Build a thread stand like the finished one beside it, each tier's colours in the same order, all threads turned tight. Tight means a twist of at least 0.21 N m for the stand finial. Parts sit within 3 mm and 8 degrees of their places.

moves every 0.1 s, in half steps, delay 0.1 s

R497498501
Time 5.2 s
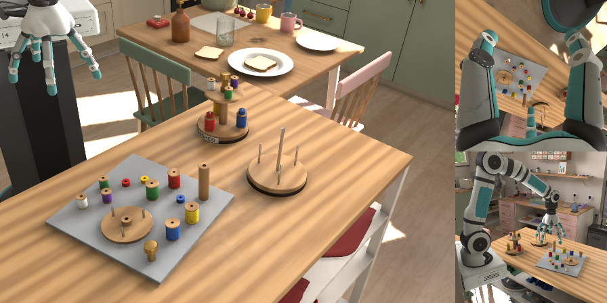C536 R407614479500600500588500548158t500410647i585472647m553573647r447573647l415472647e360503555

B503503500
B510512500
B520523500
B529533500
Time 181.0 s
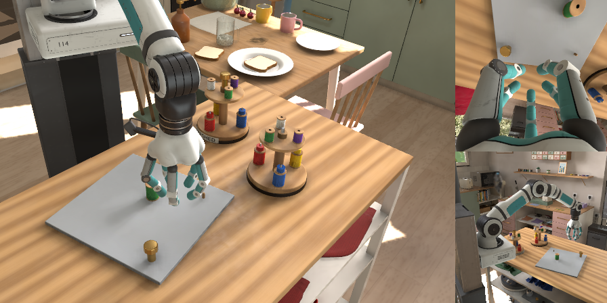C536 R476650420500600501596500527043t500470646i528491646m517523646r483524647l472491647e430543501

R444552442498470499500
R460558459499478502500
R474556477499488502500
R487544490
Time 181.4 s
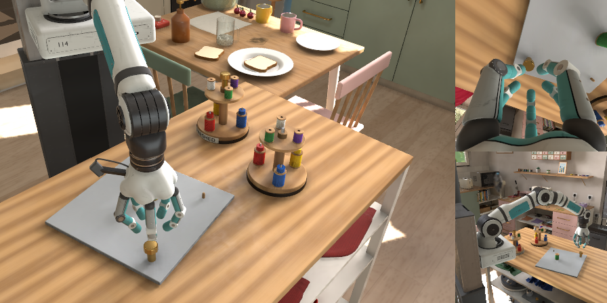C536 R466661409500600501589500545043t500470646i528491646m517523646r483524647l472491647e426554493

R495530497
R497514501498500499500
hold
hold
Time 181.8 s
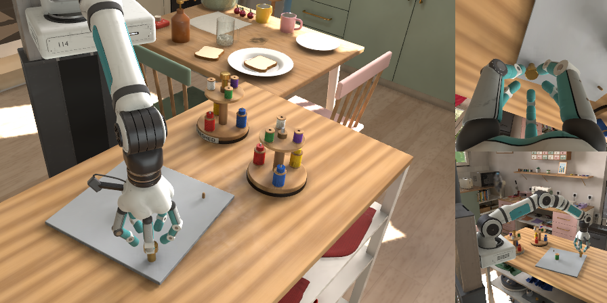C536 R465667408500600500589500546043t500470646i528491646m517523646r483524647l472491647e426559491

R499498502
hold
R499498502
hold
R501498503
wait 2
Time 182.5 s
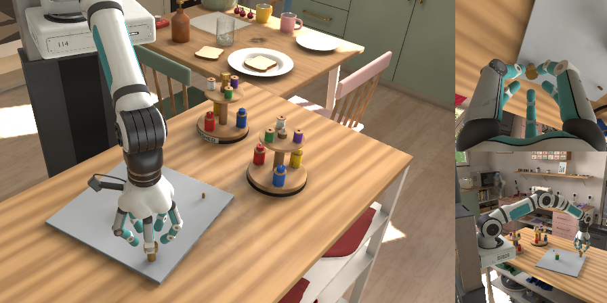C536 R465667408500600500589500546043t500470646i528491646m517523646r483524647l472491647e426559491

hold
R496508502
R496520502
R497528501
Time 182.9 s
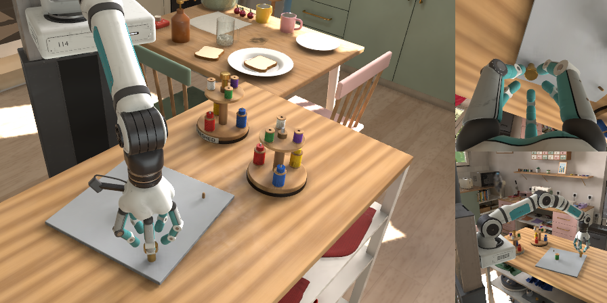C536 R465669408500600500589500546043t500470646i528491646m517523646r483524647l472491647e426559491

R497530501
R499526502
R499518502
hold
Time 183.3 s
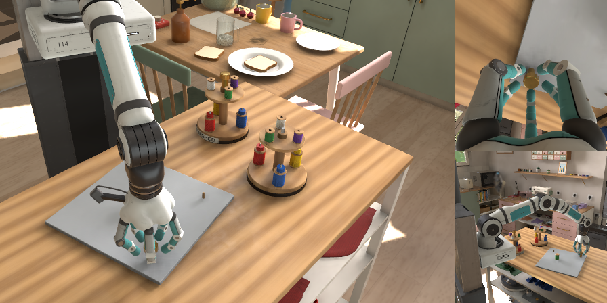C536 R465675408500600500589500546043t500470646i528491646m517523646r483524647l472491647e427563490

R497500501
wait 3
Rt500501500i499500500m499499500r501498500l502501500
Rt500504500i496501500m497496500r503496500l506502500
hold
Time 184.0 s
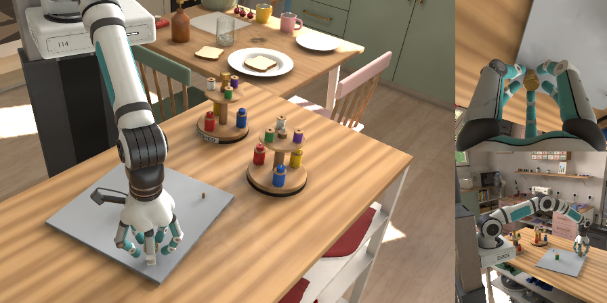C536 R465676408500600500589500546042t500471646i528491646m517523646r483523647l473491647e427564490

Rt500504500i496501500m497496500r504496499l506502499
Rt500504500i496501500m497496500r504496499l506502499
Rt500504500i496501500m497496500r503496500l505502500
Rt500504500i496502500m497496500r502496500l505501500
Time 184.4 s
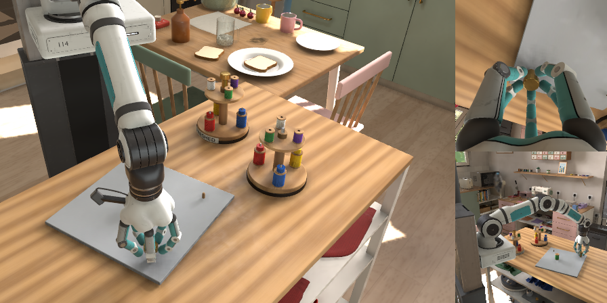C536 R465676408500600500589500546030t500476646i523492646m514518647r487518646l479494647e427564490

Rt500504500i496502500m499500500r501498500l500499500
Rt500504500i495502500m500500499r499500500l499500499
Rt500502499i496501498m496495497r503496498l506502497
Rt500505496i492502495m493490494r507491494l513505494
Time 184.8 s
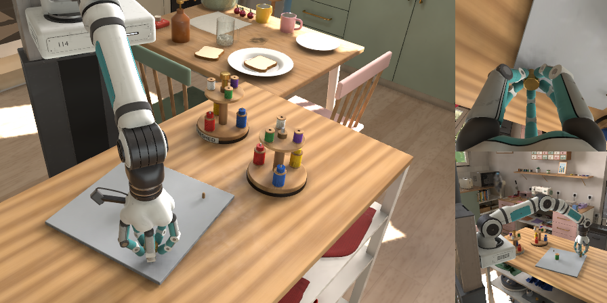C536 R465676408500600500589500546027t500480647i520494647m513518647r487518647l479493647e427564490

Rt500506496i491502494m492489494r509489493l514505494
R499494502r508490494l512505494
R499478502r507491495
R498456503i490503495
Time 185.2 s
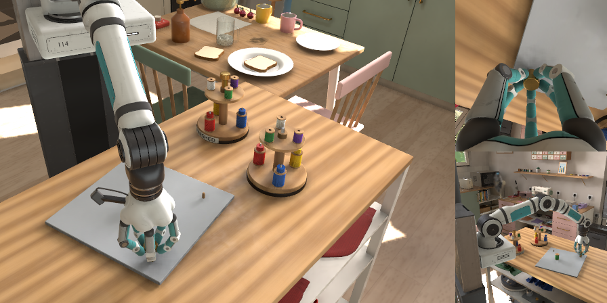C536 R465675408500600500589500546024t500480646i520493646m513516646r488516646l482494647e427564490

R500430507500494500500t500507497m491490494r507490494l513505494
R509412512500488500500
R521408523500480500500t500508496i488504494m491489493r508489493l514506492
R529416532500470500500t500509495i487504493m490488492r509488492l516506491
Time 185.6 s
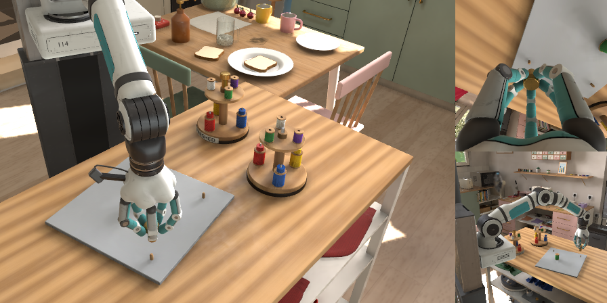C536 R467660410500600500586500552024t500480646i520493646m512516646r488516646l482494647e426555493

R536430541502464501500l516507491
R541440544502462501500i486504493m489488492
R543450548500462500500
R546456552500462500500
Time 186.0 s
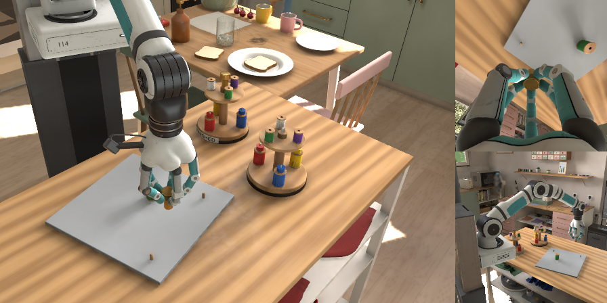C536 R475646419500600500569500573024t500480645i520493646m512516646r489516646l482494647e428544500

R549462554501460498500
R549466554501462498500
R551470555500462500500
R552474556500462500500
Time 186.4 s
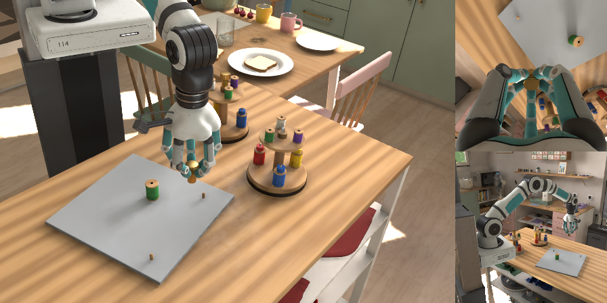C536 R486638430500600500545500589024t500480645i520493646m512516646r489516646l482494647e431537507

R552476556500462500500
R551478558502462501500
R551480558501462498500
R553482559501462498500
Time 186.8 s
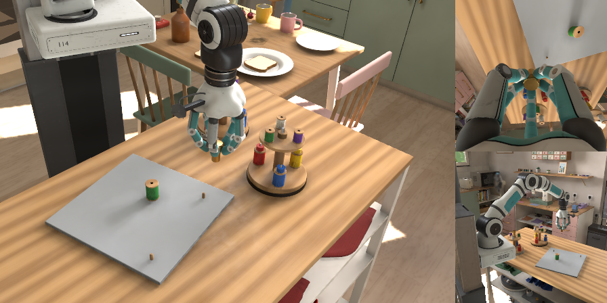C536 R499634443499600500517500599024t500480645i520493646m512516646r489516646l482494647e436533514

R553482559500462500500
R553480559500462500500
R551480558501462498500
R552482556501462498500
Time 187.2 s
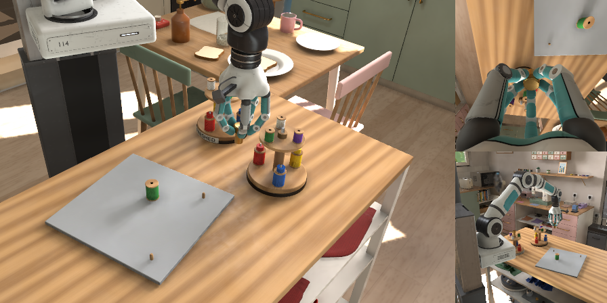C536 R511630455500600500488500599024t500480645i520493646m512516646r489516646l482494647e440531520

R554482557500462500500
R553484559500462500500
R553486559500462500500
R553488559501462498500
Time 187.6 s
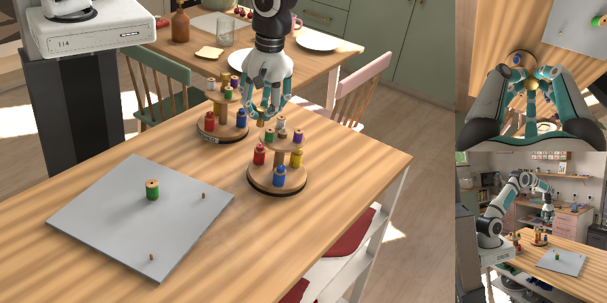C536 R523627468500600500460500592024t500480645i520493646m512516646r489516646l482494647e445531525

R555498560501466498500
R551512558500470500500
R541530544500480500500
R524540529501488498500i487505493m489489492r509487491
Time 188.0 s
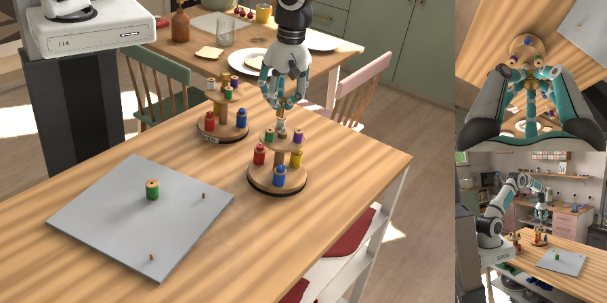C536 R535629480499600500439500579024t500480645i519493646m512516646r489516646l482494647e451534530

R510538514
R501528506
R497514501
hold
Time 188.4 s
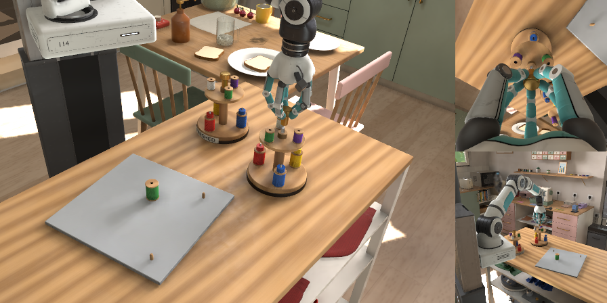C536 R538637483500600500436500577024t500480645i520494646m512516646r488516646l482494647e454538530

R497496501
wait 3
R496496500
hold
R496496500
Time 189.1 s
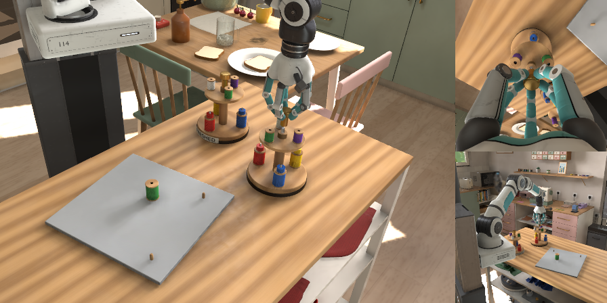C536 R538637483500600500436500577024t500480645i520494646m512516646r488516646l482494647e454538530

Rt500508496i486504493r510487491l515508491
hold
hold
R498502503
R498506503
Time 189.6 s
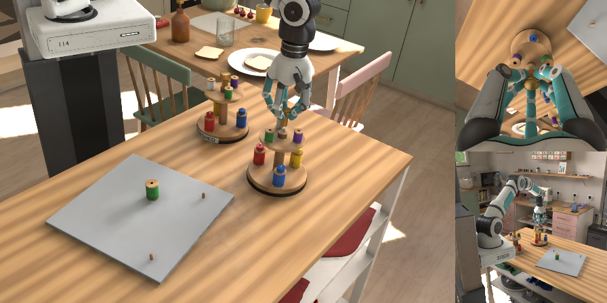C536 R538637483500600500436500577024t500480645i519494646m512516646r489516646l482494647e454538530

R498512503
R497512501
R497512501
R497508501
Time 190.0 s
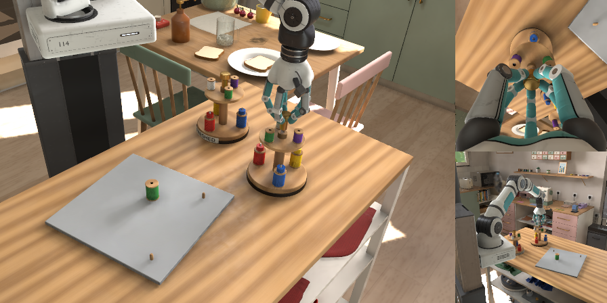C536 R538640483500600500436500577024t500480645i519494646m512516646r489516646l482494647e455539530

hold
hold
R496498502500530500500
R496498502500564500500t500507497i488503494m489490494r509488493l514507492
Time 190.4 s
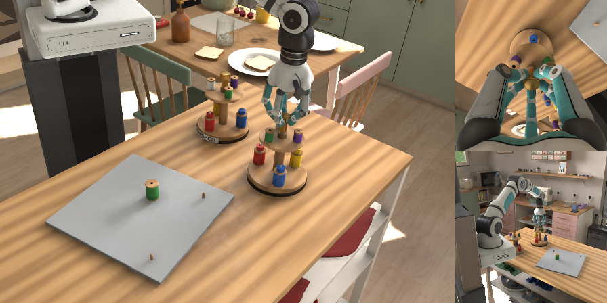C536 R538641483500600500438500579024t500480646i520493646m512516646r489516646l482494647e455540530

R496498502500586500500
R496498502500598500500i489504494m490491494r508489493
R496500502500604500500
R496500502500606500500m490492494l513507493
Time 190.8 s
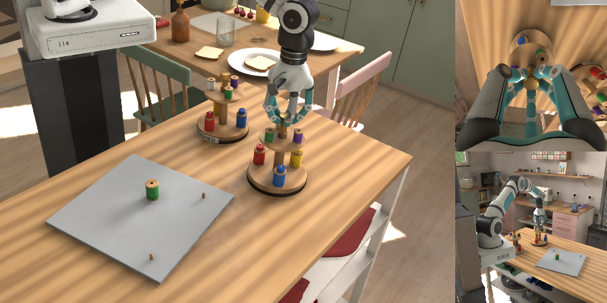C536 R538641483500600500500500600024t500480646i520493646m512516647r489516646l482494647e455540530

R496500502502606501500t500507497
R498500503502606501500
R498500503500606500500
R498500503500604500500
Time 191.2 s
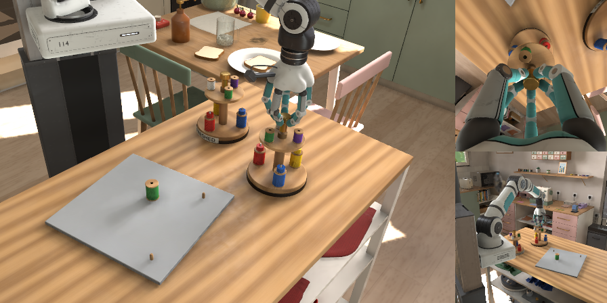C536 R538641483500600500572500570024t500479646i520493646m512516647r489516646l482494647e455540530

R498500503500604500500
R498500503502606501500
R497500505502606501500
R498500503500606500500i490504494r508490493l513506492
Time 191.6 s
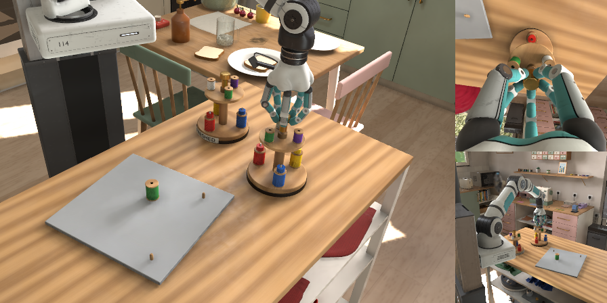C536 R538641482500600500600500498024t500480646i519493646m512516647r489516646l481494647e455540530

R498500503501606498500
R498500503501606498500
R498498503500606500500
R498498503500604500500
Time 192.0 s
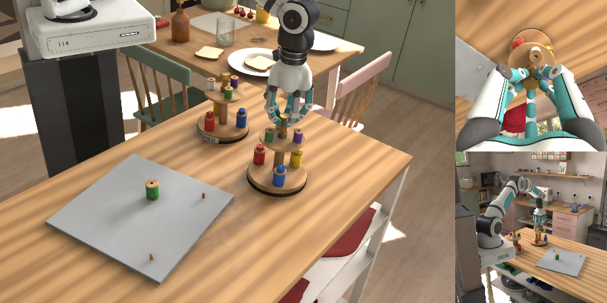C536 R537641483500600500569500428024t500480646i519493646m512516647r488516646l481494647e455540530

R498500503501604498500
R498498503501606498500
R498498503501606498500
R498498503500606500500
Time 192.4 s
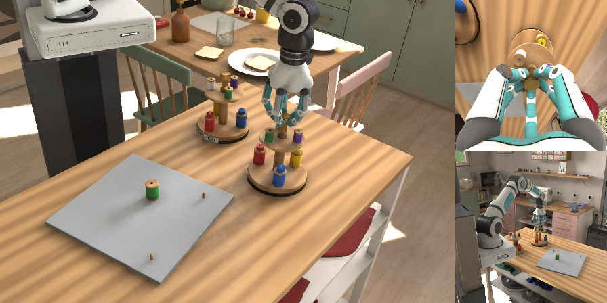C536 R537641483500600500497500400024t500480646i519494646m512517647r488516646l481494646e455540530

R498498503500606500500
R499498502501606498500
R499498502501606498500i490503496l513506493
R499498502500604500500
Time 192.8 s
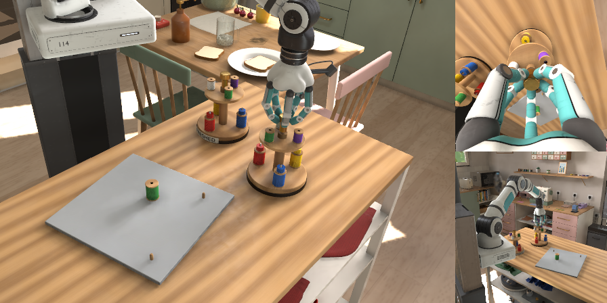C536 R538641483500600500427500432024t500480646i520494646m512517647r488516646l481494646e455540530

R498498503500604500500
R498500503501604498500
R496500502501594498500
R496498502500576500500
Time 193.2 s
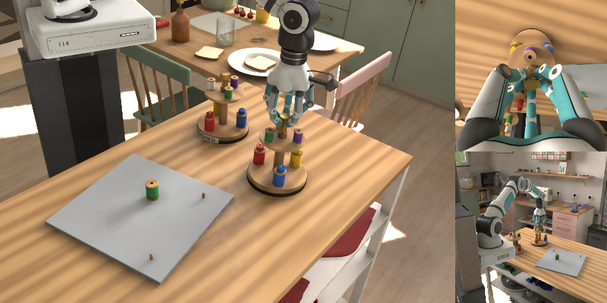C536 R538641483500600500400500503024t500480646i520494646m512517647r489516646l482494646e455540530

R498498503500544500500
hold
hold
hold
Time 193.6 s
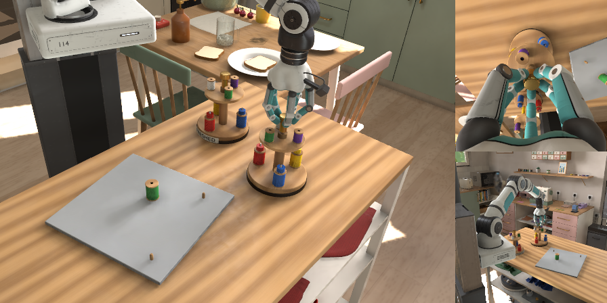C536 R538641483500600500405500530024t500480646i520493646m513517647r489516646l482494646e455540530

R497498501500498500500t500503498i495502497m495496497r504494497l507503497
R496498500500496500500t500499500i499500500m500499500r500499500l501500500
Ri501500500m500501500r500501500l499500500
R496498500500494500500m500501500r500501500
R497498501500468500500t500499500i501500500m500501500
